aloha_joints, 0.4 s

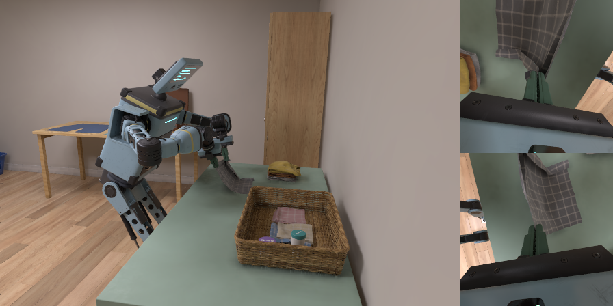R joints 100 56 -75 124 -95 67 -25, 451 -145 140, 19 46 -87, 98 -1 21, 2. L joints 98 19 -72 109 66 -105 173, 466 41 125, 21 0 -98, -98 -1 -21, 2. Torso joints 422. Base. Camera 824 -1709 622, -18 95 -25, 98 19 1
[1.712, 0.339, -1.261, 1.909, 1.152, -1.827, 3.014, 0.02, 1.748, 0.972, -1.313, 2.168, -1.662, 1.166, -0.442, 0.02, 0.422, 0.000, 0.000, 0.000]

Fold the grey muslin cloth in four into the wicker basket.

[1.577, 0.328, -1.216, 1.986, 1.043, -1.890, 3.020, 0.01, 1.680, 1.016, -1.351, 2.264, -1.763, 1.112, -0.385, 0.00, 0.422, 0.000, 0.000, 0.000]
